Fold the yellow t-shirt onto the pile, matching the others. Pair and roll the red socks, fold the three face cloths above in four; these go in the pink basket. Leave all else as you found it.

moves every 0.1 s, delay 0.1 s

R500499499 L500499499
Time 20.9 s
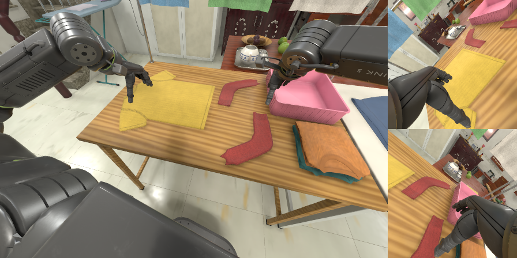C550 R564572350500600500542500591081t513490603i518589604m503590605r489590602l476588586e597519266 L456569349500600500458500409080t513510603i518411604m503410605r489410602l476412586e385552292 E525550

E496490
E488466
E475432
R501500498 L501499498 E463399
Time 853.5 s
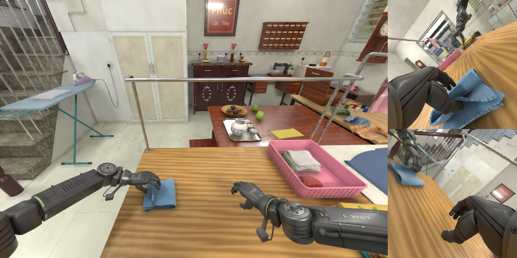C532 R541624328481591535456460580035t513516604i518563605m503564605r490563602l476565592e622561265 L455638347545589506412545487041t512488605i518434606m503435605r489436603l476433593e392585278 E500532

L497495499t500499500r500497500
L497495499i500501500
L497496499
L497496499
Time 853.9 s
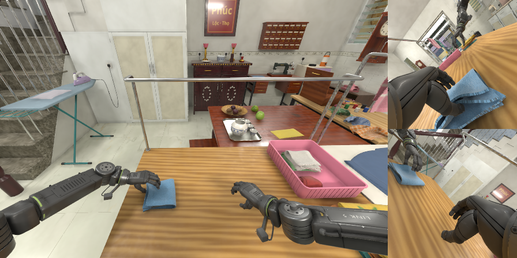C532 R541624328481591535456460580035t513516604i518563605m503564605r490563602l476565592e622561265 L454637347545589506412545487045t513489605i518432606m503432605r489432602l477431592e391584278 E500532

L498496499
hold
L499497499
hold
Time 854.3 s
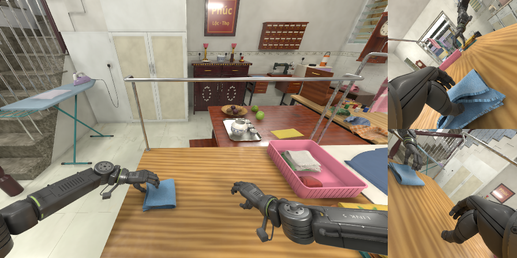C532 R541624328481591536456460580035t513516604i518563605m503564605r490563602l476565592e622561265 L453636347545589506412545487044t513489605i518433605m503432605r489432602l477431592e391584277 E500532

hold
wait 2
L498500498
L495501498
L491502498501500501500
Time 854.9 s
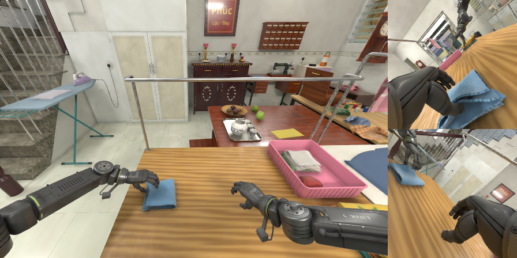C532 R541624328481591535456460580035t513516604i518563605m503564605r490563602l476565592e622561265 L453636347545589506412545487044t513489605i518433605m503432605r489432602l477431592e391584277 E500532

L488503498
L487505498500501503500
L487506498500501503500
L490506498500501504500
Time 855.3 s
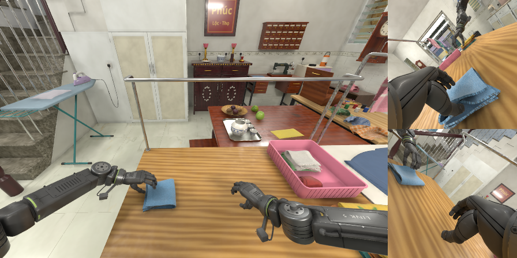C532 R541623328481591536456460580035t513516604i518563605m503564605r490563602l476565592e622561265 L450637347544590507411544487044t513489605i518433605m503432605r489432602l477431592e390584276 E500532

L492505498500501503500
L495504498
hold
hold
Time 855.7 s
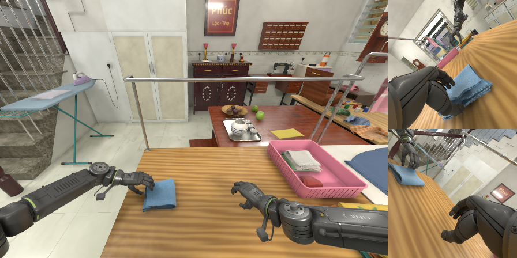C532 R541624328481591535456460580035t513516604i518563605m503564605r490563602l476565592e622561265 L447639346541591506410541488044t513489605i518433605m503432605r489432602l477431592e390584276 E500532

hold
hold
L500501499500501500500
L500504499
L500507499
